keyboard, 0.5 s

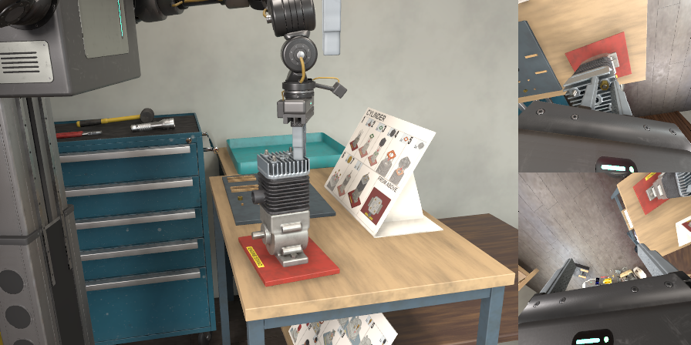R 98 21 679, 0 100 0, 12 0 99, 110. L 79 256 998, 0 100 0, -26 0 -97, 23. Base. Camera 518, -1 29 96, 100 4 0

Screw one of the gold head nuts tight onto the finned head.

L> q58
